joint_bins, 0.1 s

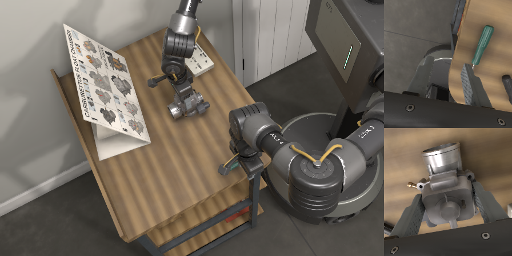R joints 107 8 -126 82 -59 21 -29, 585 -124 868, -1 0 -100, 22 -97 0, 67. L joints 107 30 -113 117 -71 7 8, 469 208 889, 0 0 -100, 22 -98 0, 40. Torso joints 672. Base. Camera 623 654 1989, -3 -50 -86, -96 26 -12

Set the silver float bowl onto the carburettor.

128 128 128 128 128 128 128 180 128 128 128 128 128 128 128 92 128 128 128 128
